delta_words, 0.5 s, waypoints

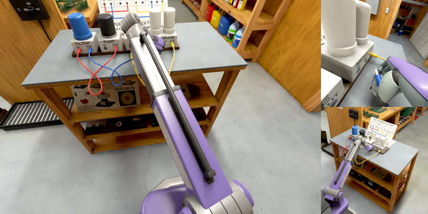R -24 403 736, -7 91 40, 99 1 15, 0, tips 18 42 103, 20 52 102, 7 32 70, -8 28 64, -17 31 56. Base. Camera 1288, 0 76 65, 100 0 0

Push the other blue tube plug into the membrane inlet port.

R right 0t501504498i501496497m500500500r500500499l500500501
